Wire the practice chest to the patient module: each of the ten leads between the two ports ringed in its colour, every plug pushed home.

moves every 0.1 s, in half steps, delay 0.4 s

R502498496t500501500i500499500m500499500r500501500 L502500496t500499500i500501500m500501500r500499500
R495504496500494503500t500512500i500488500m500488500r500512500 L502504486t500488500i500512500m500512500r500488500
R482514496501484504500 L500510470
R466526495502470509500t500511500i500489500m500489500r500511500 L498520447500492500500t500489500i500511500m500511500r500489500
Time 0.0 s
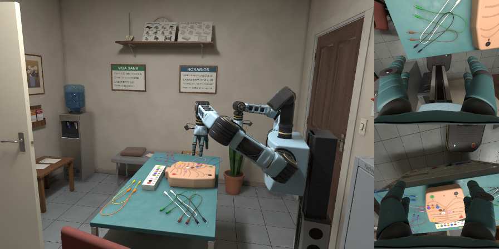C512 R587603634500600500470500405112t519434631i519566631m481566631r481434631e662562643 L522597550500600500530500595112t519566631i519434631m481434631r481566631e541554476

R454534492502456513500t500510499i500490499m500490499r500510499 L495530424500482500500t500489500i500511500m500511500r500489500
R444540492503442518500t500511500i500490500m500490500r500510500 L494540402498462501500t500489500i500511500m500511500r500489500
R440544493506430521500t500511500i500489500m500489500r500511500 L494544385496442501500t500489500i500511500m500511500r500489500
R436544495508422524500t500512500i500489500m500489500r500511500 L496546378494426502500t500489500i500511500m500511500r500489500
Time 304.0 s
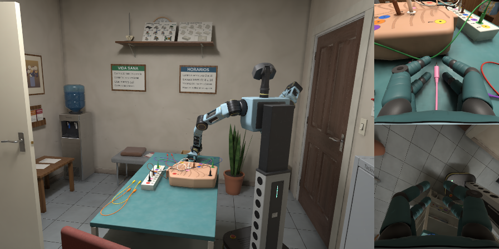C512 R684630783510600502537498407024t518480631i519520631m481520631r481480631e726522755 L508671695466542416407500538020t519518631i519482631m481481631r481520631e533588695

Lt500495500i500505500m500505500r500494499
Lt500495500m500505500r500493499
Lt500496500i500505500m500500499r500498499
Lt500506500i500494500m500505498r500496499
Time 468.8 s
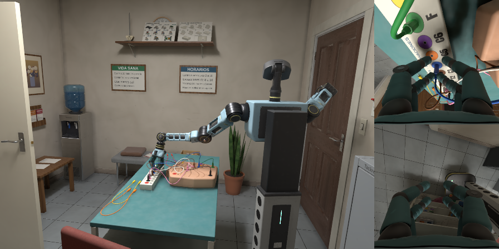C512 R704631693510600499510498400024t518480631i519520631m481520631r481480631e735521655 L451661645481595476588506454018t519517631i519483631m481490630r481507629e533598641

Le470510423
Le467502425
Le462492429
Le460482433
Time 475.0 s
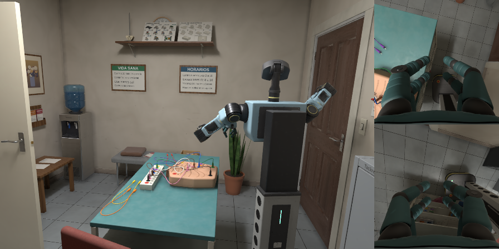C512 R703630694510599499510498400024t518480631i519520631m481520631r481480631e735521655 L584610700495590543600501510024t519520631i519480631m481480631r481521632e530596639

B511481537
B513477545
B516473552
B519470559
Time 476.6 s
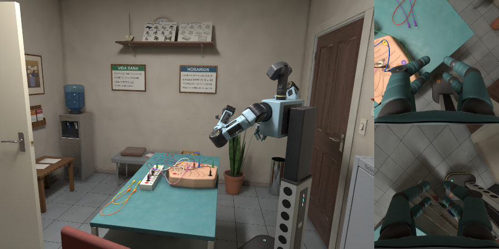C512 R662631759508600505567498426024t518480631i519520631m481520631r481480631e713522743 L563610693470590532574501567024t519520631i519480631m481480631r481521632e554596613

B522466568
B520469562
B517472555
B514475549
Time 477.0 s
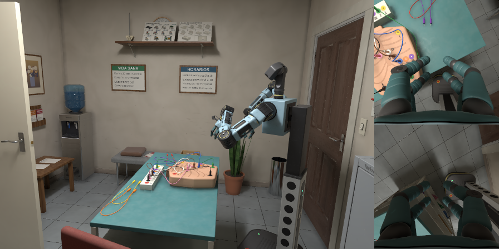C512 R640631773507600507581498441024t518480631i519520631m481520631r481480631e690522772 L557610688464590525558501581024t519520631i519480631m481480631r481521632e567596607

B512479541
B510483533
B508487524
B505492516
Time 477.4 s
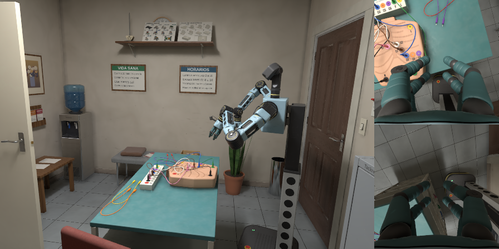C512 R618631782506600508591498458024t518480631i519520631m481520631r481480631e668521790 L553610683460590518542501591024t519520631i519480631m481480631r481521632e578596605

B502496507
B499496506
B497491512
B495484523
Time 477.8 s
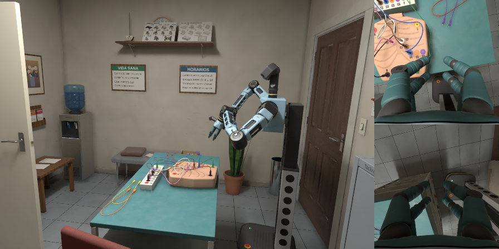C512 R606631785505600509595498468024t518480631i519520631m481520631r481480631e655521798 L551610679459590513532501595024t519520631i519480631m481480631r481521632e584596604

L504498505500500500500 B494477534
B492470544
B491464552
B490459559
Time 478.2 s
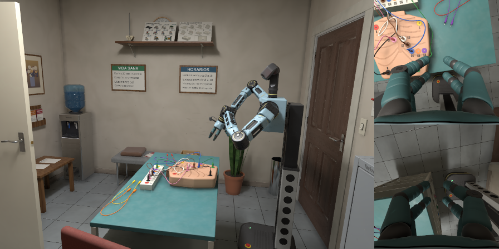C512 R604630784505599509596498471024t518480631i519520631m481520631r481480631e652521800 L552611677458590512529500596024t519520631i519480631m481480631r481521632e587596604

B490454566
B489450572
B488447577
B488445580
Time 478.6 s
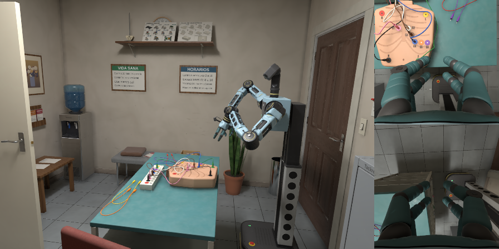C512 R597630787503599510599498484024t518480631i519520631m481520631r481480631e644521807 L561610674457590507516500599024t519520631i519480631m481480631r481521632e603596606

B488444581
B488444581
B487444581
B488446579
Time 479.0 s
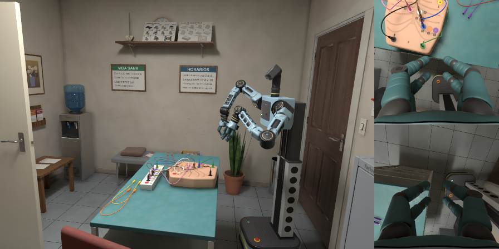C512 R586630788501599510600498506024t518480631i519520631m481520631r481480631e628521818 L575610670457590497494500600024t519520631i519480631m481480631r481521632e630596612

B488448575
B489452570
B490456564
B491461557
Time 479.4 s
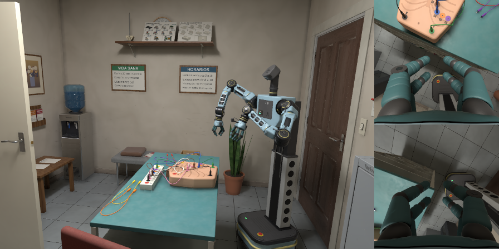C512 R573630787499599510595498530024t518480631i519520631m481520631r481480631e607522826 L591610670459590487470500595024t519520631i519480631m481480631r481521632e658596627

B492466549
B493473540
B494479530
L505500496 B496486520
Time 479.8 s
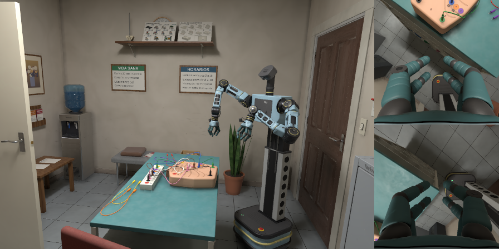C512 R563630784497600509587498548024t518480631i519520631m481520631r481480631e588522829 L605610673462590479452501587024t519520631i519480631m481480631r481521632e680596645

B498493510
B499496505
B498492508
B495483517
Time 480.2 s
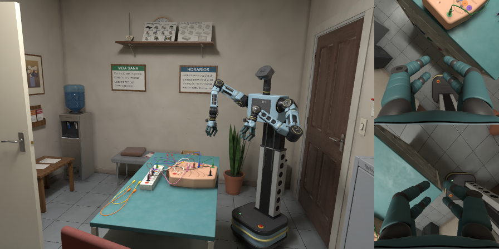C512 R558631781496600509582498558024t518480631i519520631m481520631r481480631e576521828 L611610675465590475442501582024t519520631i519480631m481480631r481521632e691596657

B493474526
B491466533
B490459540
B488453546
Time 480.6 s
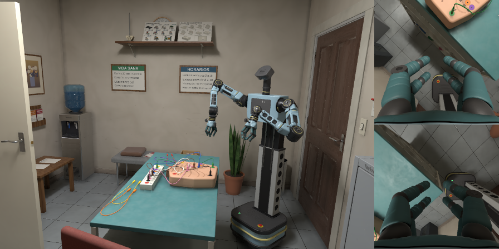C512 R557630780495599509580498560024t518480631i519520631m481520631r481480631e574521829 L613611675465590474440500580024t519520631i519480631m481480631r481521632e693596661

B487447552
B487443557
B486439561
B486436563
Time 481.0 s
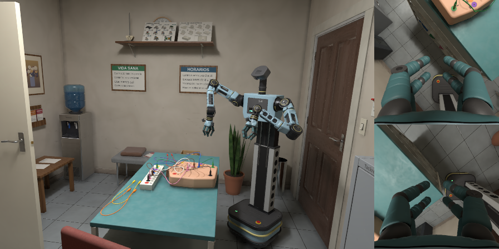C512 R551630783494599508573498568024t518480631i519520631m481520631r481480631e563521832 L617610684468590470432500573024t519520631i519480631m481480631r481521632e697596675

B485434564
B485434564
B485436564
B486438562
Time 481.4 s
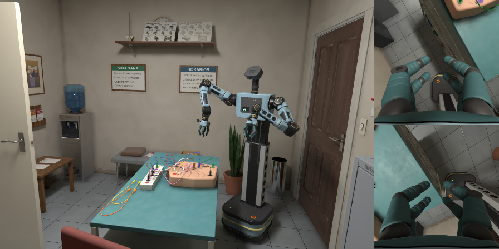C512 R542630783493599508562498578024t518480631i519520631m481520631r481480631e545521833 L622610696473590466422500562024t519520631i519480631m481480631r481521632e703596702

B487440559
B488444555
B488449551
B489455545
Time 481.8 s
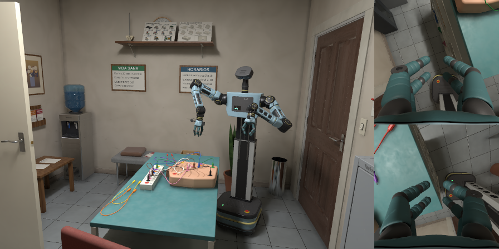C512 R527630782492600506544498590024t518480631i519520631m481520631r481480631e523522832 L625610714481590461410501544024t519520631i519480631m481480631r481521632e703596733

B490462538
B492470530
B494478522
B496485515
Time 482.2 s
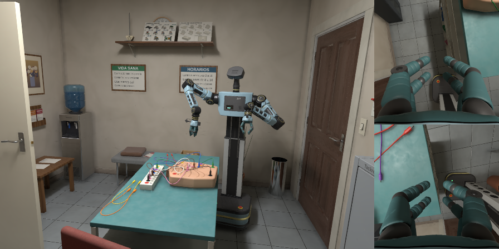C512 R517631779491600505529498596024t518480631i519520631m481520631r481480631e504522827 L624610727488590458404501529024t519520631i519480631m481480631r481521632e699596760

hold
B500494502
B501487501
B501475502
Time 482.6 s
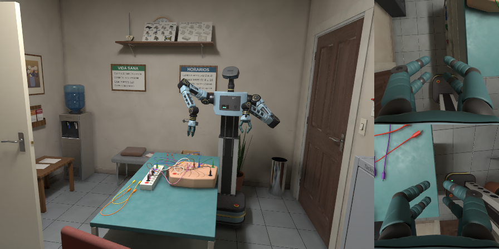C512 R513630777491600504521498598024t518480631i519520631m481520631r481480631e494521823 L624610734491590457402501521024t519520631i519480631m481480631r481521632e695596775

B501465503
B501456505
B501449506
B501444506
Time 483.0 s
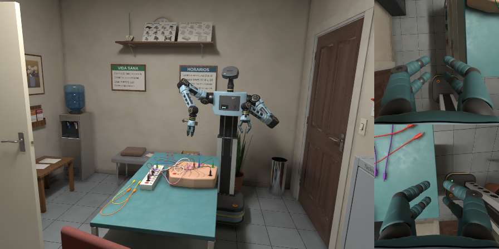C512 R511630776490599504520498598024t518480631i519520631m481520631r481480631e491521823 L622611735491590458402500520024t519520631i519480631m481480631r481521632e691596777

B502440506
B502439506
B502439506
B502442506
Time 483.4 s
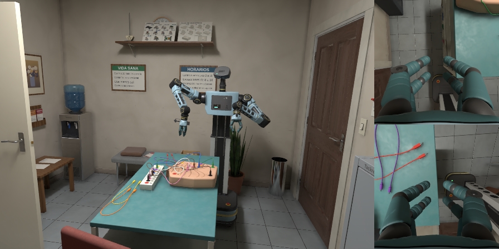C512 R491630779491600503519498598024t518480631i519520631m481520631r481480631e474522825 L603610739492590457402500519024t519520631i519480631m481480631r481521632e675596781

B502446506
B502452505
B501460504
B501469503
